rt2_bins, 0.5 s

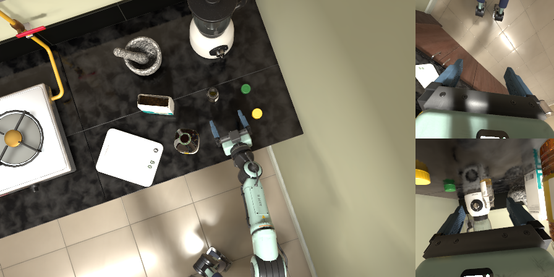R 384 -674 95, 73 -51 -47, 57 82 0, 94. L 297 -12 291, 0 0 -100, 0 100 0, 94. Camera 342 -505 1456, 4 -6 -100, -82 -57 0

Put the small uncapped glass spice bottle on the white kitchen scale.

0 143 119 126 128 129 130 0 128 128 128 128 128 128 0
